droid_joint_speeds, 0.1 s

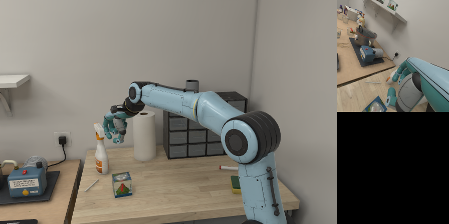R joints -31 -8 15 85 8 45 -5, 758 355 224, 5 13 -99, 83 55 11, 10, tips 21 36 128, 21 76 130, 7 52 89, -12 48 79, -26 46 71. Camera -328 314 671, 94 -15 -30, -16 -99 0

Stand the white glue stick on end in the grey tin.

[-0.14, 0.31, 0.10, -0.15, 0.31, -0.02, -0.76, 0.91, 0.000, 0.000, 0.000, 0.000, 0.000, 0.000, 0.000, 0.000, 0.000, 0.000, 0.000, 0.000, 0.000, 0.000, 0.000]
